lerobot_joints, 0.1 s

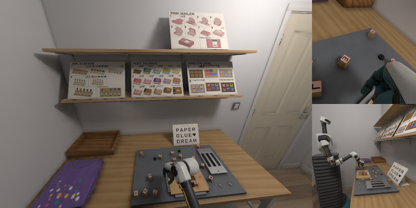R joints 9 8 107 26 -82 -7, 474 -205 90, -6 18 -98, 96 27 -1, 17, tips 15 25 125, 15 69 125, 7 43 71, -10 41 64, -22 40 58. Torso joints 456. Base. Camera 80 -28 757, 90 -24 -37, -26 -96 0
{"j1.pos": 9.3, "j2.pos": 8.4, "j3.pos": 106.9, "j4.pos": 25.6, "j5.pos": -81.5, "j6.pos": -7.0, "grip.pos": 17, "thumb_x.pos": 14.9, "thumb_y.pos": 24.7, "thumb_z.pos": 124.5, "index_x.pos": 15.0, "index_y.pos": 69.2, "index_z.pos": 125.3, "middle_x.pos": 6.6, "middle_y.pos": 43.4, "middle_z.pos": 71.5, "ring_x.pos": -9.6, "ring_y.pos": 40.5, "ring_z.pos": 64.0, "little_x.pos": -22.0, "little_y.pos": 40.0, "little_z.pos": 57.6, "t1.pos": 455.7, "forward.pos": 0.0, "left.pos": 0.0, "turn_left.pos": 0.0}

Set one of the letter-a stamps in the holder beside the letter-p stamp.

{"j1.pos": 14.0, "j2.pos": 4.5, "j3.pos": 101.9, "j4.pos": 35.1, "j5.pos": -88.1, "j6.pos": -16.9, "grip.pos": 17, "thumb_x.pos": 15.1, "thumb_y.pos": 24.6, "thumb_z.pos": 124.8, "index_x.pos": 14.9, "index_y.pos": 69.0, "index_z.pos": 125.3, "middle_x.pos": 6.6, "middle_y.pos": 43.3, "middle_z.pos": 73.9, "ring_x.pos": -9.6, "ring_y.pos": 40.5, "ring_z.pos": 66.0, "little_x.pos": -21.6, "little_y.pos": 39.8, "little_z.pos": 58.4, "t1.pos": 455.7, "forward.pos": 0.1, "left.pos": 0.0, "turn_left.pos": 0.0}
